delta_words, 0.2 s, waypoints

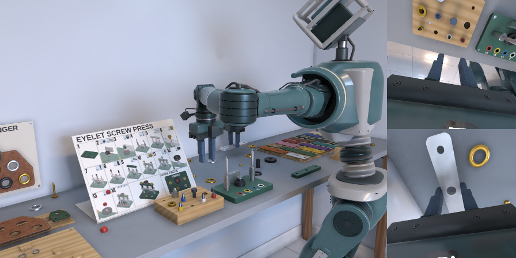R 197 483 1747, 1 100 1, 63 0 -78, 35. L 35 347 1101, 0 100 1, 76 -1 65, 31. Base. Camera 540, -1 22 98, 100 3 0

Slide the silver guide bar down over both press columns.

R left 2 up 23 near 47 tipaway 0 close 35 L right 0 B500500500
